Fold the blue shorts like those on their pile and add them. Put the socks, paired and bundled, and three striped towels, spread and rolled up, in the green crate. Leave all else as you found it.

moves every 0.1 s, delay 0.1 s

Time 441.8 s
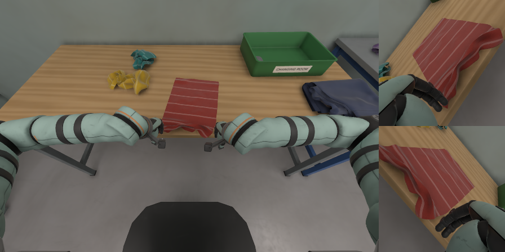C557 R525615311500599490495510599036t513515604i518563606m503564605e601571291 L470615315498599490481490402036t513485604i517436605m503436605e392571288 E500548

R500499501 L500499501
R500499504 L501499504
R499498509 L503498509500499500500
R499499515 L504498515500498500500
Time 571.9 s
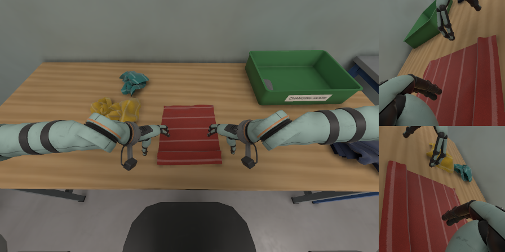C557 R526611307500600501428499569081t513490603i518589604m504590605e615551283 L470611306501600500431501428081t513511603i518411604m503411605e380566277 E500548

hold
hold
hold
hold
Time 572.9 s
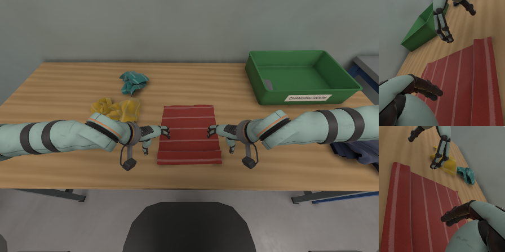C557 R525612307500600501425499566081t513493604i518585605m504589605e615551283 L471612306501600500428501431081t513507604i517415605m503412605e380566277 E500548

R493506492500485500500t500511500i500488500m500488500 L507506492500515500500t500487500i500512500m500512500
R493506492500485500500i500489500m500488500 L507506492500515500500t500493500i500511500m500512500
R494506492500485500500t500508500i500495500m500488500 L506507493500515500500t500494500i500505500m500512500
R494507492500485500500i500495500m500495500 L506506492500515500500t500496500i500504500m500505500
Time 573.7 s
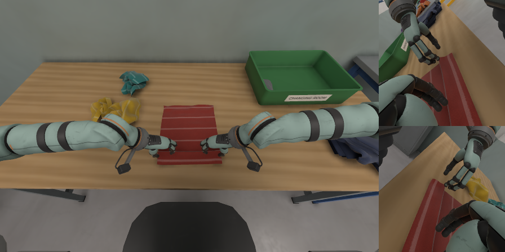C557 R519619301500600501403500525035t513516604i518562605m503565606e611552287 L477619300500600500404500471035t513484604i517437605m504436605e383568280 E500548

R495504494500489500500t500499500i500502500m500498500 L505504494500512500500t500501500i500499500m500501500
R497503495500492500500 L504502496500508500500
L502501497
R499499498500499500500
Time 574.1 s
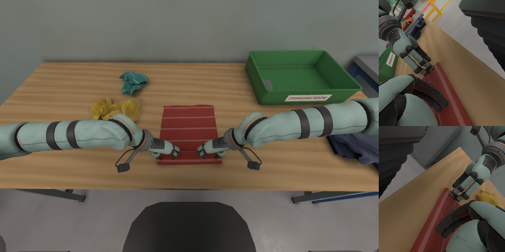C557 R517622298500600500400500508032t513518604i518562605m504563605e608551290 L479621298500600500401500489032t513483604i517439605m504438605e385569282 E500548

hold
hold
R501505499 L501505499
R502511499 L501511499
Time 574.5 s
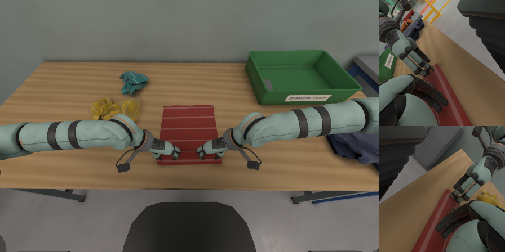C557 R517622298500600500400500507033t513517604i518563605m504562605e608551290 L479622297500600500401500489034t512484604i517438605m504438605e385569282 E500548

R502513500500500499500 L501513499500501501500
R501512499 L501512499
R501507499 L501507499500500500500
hold
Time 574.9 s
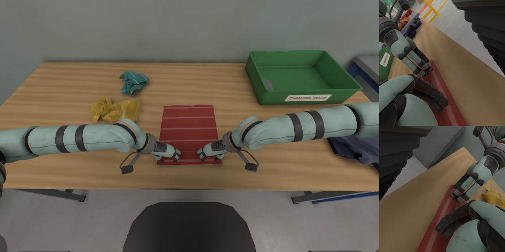C557 R517627298501600500400501507033t513517604i518563605m504562605e607555290 L480628297499600500401499490034t512484604i517438605m504438605e386572281 E500548

hold
hold
R499502498 L500501499
R499506498 L500506500
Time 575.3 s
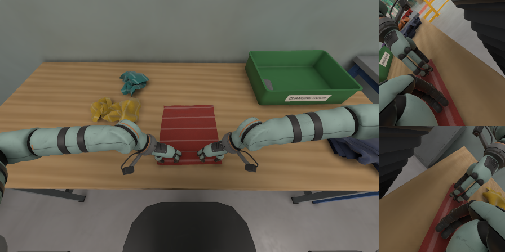C557 R517628298501600500400501507033t513517604i518563605m504562605e607556290 L480628297500600500401500490034t512484604i517438605m504438605e386573281 E500548

R499504499500499501500 L500505500500499500500
R500499499 L500499499
R500498499501500500500
R500500498 L500500499
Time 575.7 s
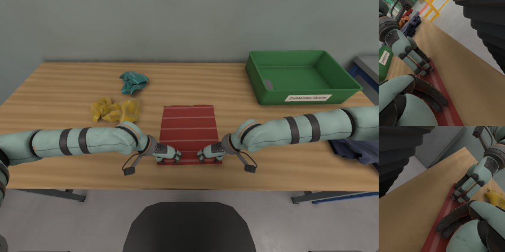C557 R517630298500600500400500506033t513517604i518563605m504562605e607557290 L480630297500600500401500489034t512484604i517438605m504438605e386574281 E500548

R500501498
R500501499 L500500499
hold
R500500499
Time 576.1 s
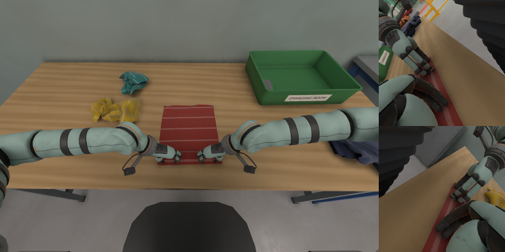C557 R517631298500600500400500507033t513517604i518563605m504562605e607558290 L480630298500600500401500489034t512484604i517438605m504438605e386574281 E500548

hold
Rm500501500
Rt500499500
L500499499
R500500499 L500500499
hold
R500501499 L500500499
Rt500499501m499501501
L500500499
hold
Rm500502501
hold
Rt500499500
hold
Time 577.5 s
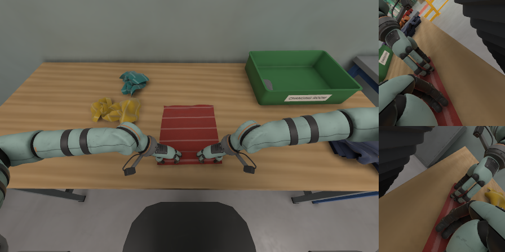C557 R517631298500600501400500507034t512516605i518563605m503562605e607558290 L480631298500600500401500489034t512484604i517438605m503438605e387575281 E500548

Rt500506500i500495500m500496500 L501501499t500495500i500505500m500504500
R498501500m500495500 L502500499
R497501500i500495500 L503500500i500505500m500504500
R497501500t500507499i500495500m500495500 L503501500t500496500i500505500m500504500
R497501499t501507499i500495500m500495500 L503501499t500496500i500505500m500504501
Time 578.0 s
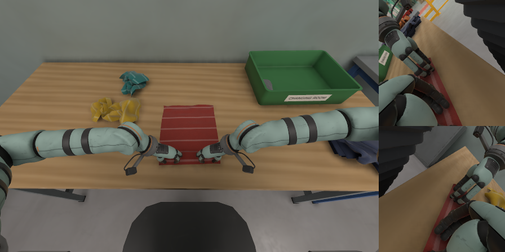C557 R516631298500600501400500506026t512520605i518557605m503558605e606558291 L481631298500600500401500489026t513481604i517443605m503442605e387575281 E500548

R497501499i500495500m500495500 L503500500i500505500
R497501500t500505500i500495500m500495500 L503501500t500494500i500506500m500504501
R497501500i500495500m500496500 L503501499t500494500i500506500m500504500
R497501500t500504500i500494500m500496501 L503501500t500499500i500506500m500504501
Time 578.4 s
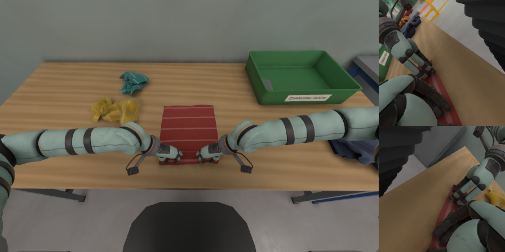C557 R515631298500600501400500506015t512525605i518552606m503553605e605559291 L482631298500600500401500489020t512479605i517448606m503446605e388576282 E500548

R497501500t500506500i500494500m500496501 L504501500i500507499m500505500
R497502500t501507500i500494500m500496501 L504501500i500507499m500505500
R497502500t501507499i500494499m500495500 L504501500i500506499m500505500
R498502500t501503499i500494499m500495500 Li500505499m500504500
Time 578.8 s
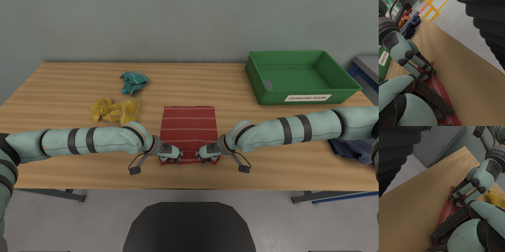C557 R513631299500600501400500506008t512527606i518545606m503548605e604560292 L483631298500600500401500489015t512481605i517456605m503452605e390576283 E500548

R499501500i500494499m500495500 Li500504499m500504500
Rm500497500 Lm500505500
R500501499t501511497i499496498m500498499 Li500502500m500500501
Rt502520493i499492496m500496497 Lm500499500
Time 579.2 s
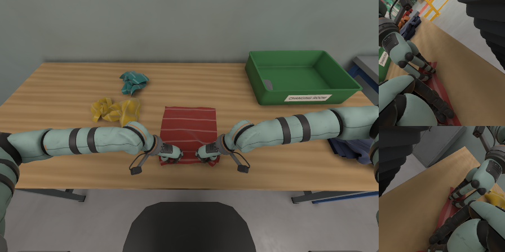C557 R513631299500600501400500506001t512529605i518539604m503545605e604560293 L484631298500600500401500489011t512481605i517460604m503455606e390577283 E500548

Rt503526489i498488493m501493496 Li500502500
Rt503522490 Lt501487498i500503499m500504499
Lt502478494i499508496m500507498
Ri498488494 Lt503472490i498512494m501510496
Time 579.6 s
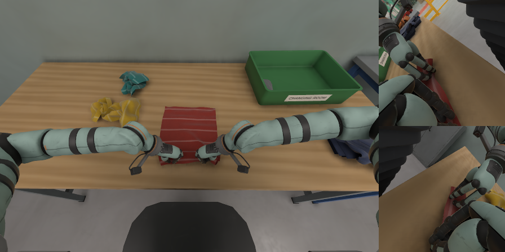C557 R513631298500600501400500507000t512535603i518539604m504544604e604560292 L484631298500600500401500489004t513475605i518462604m503455605e390577283 E500548

Lt503478491i498512494m501510496
L500500499t503482492
R500500499i499486493 Lt504483493i498514493m500505498
R500499500498500500500t504520490 L500498500499500500500m500505498
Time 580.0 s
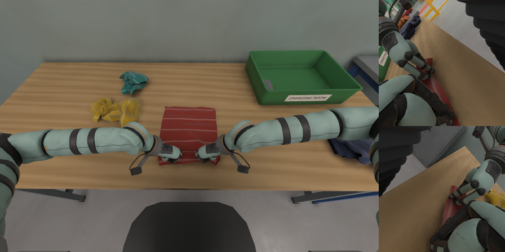C557 R513631298500600501400500507000t512535603i517540605m504544604e604560292 L484631298500600500401500489000t511466602i518463604m504462603e390577283 E500548

R500496502496500500500 L500495501496500500500t504482492
R500494503494500500500 L500493503494500500500i498514492m501506497
R500492503494500500500 L500492503494501500500t505482492m501506497
R500492502494500500500 L500492502494500499500
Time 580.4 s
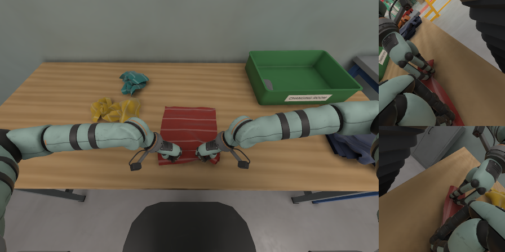C557 R513630299500600494400500506000t512536603i517540605m504544604e603557293 L484629299500600493401499489000t510465602i517464603m502462603e390575284 E500548

R500493501495501500500 L500493501496500499500t505482492m502507497
L500496500498500500500i499509495m502504497
hold
R500499499 L501499499
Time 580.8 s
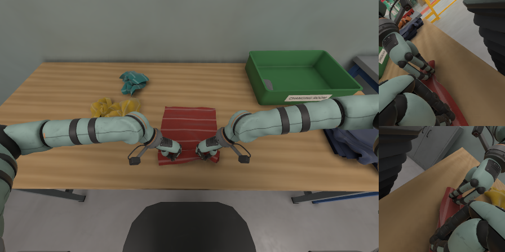C557 R513628300500599488400501507000t512536603i517540605m504544604e602554294 L484628299500599488401499489000t510464602i517463604m504461604e391572286 E500548

Lt504487495i499509496m499504498
Lt502495498i501504498m498501499
Lt501502500i501499500m499499500
R500498499499500500500 L499497498501497500500t501506501i501495502m499494501
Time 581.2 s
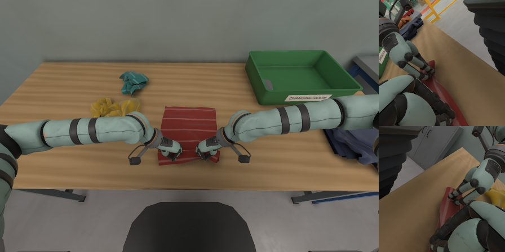C557 R513628300500599488400501507000t512536603i517540605m504544604e602554294 L484628299500599488401499489000t511464602i519462604m503460605e391572286 E500548

R500496500498500500500 L497494498502494499500t501515502i502484504m499487502
R500495502496500500500 L496492497503490499500t501522501i501474503m499475501
R499495502495500500500 L496490496504486498500t500521501i502474501m500480500
R499494502495500500500 L496489496505485498500t500514500i500481499m501484499
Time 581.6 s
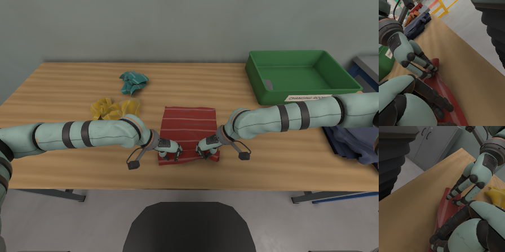C557 R513627301500599484400501507000t512536603i517540605m504544604e602553295 L483625299503600492403501478024t512481604i520445608m502443606e389572284 E500548

R500494502494500499500 L497490496505485498500t500506500i499490498
R500495502494500499500 L498492497505485498500t501502500
R500496502494500500500 L498493497505484498500t501500500i498499499m500499500
R500497501494500500500 L499495497505484498500i498501499
